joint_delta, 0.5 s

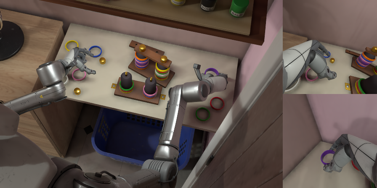R joints 26 19 -13 70 -12 -48 107, 802 -360 54, 62 32 -72, 44 -90 -3, 37, tips 12 12 134, 16 83 135, 7 47 75, -11 45 67. L joints 10 21 -39 113 -14 -66 106, 604 106 92, 41 -56 -72, -78 -62 3, 45, tips 12 -9 134, 16 -93 136, 7 -47 80, -11 -44 71. Torso joints 861. Base. Camera 13 -385 1287, 41 18 -89, 44 -90 2

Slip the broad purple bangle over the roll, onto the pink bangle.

R438525471760587359400485t500504500i500497500m500500501r500500500 L380454535546320413603499t500500500i500500500m500500500r500500500 B500500500
